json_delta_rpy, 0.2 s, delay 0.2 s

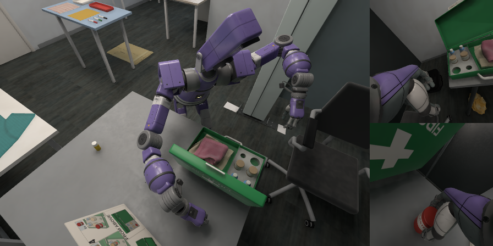R 657 -222 794, 0 0 -100, 61 79 0, 50, tips 15 12 124, 23 77 125, 6 76 126, -10 41 66. L 383 362 948, 0 0 -100, -94 34 0, 45, tips 15 -17 124, 24 -76 125, 7 -77 125, -10 -40 66. Base. Camera 768 -312 1648, -59 17 -79, 27 96 1

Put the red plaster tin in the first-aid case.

{"right": {"grip": 0.32, "thumb": {"thumb_x": 0.4, "thumb_y": 3.9, "thumb_z": -0.9}, "middle": {"middle_x": 0.0, "middle_y": 0.8, "middle_z": -1.1}, "ring": {"ring_x": 0.0, "ring_y": 0.0, "ring_z": -1.0}}}
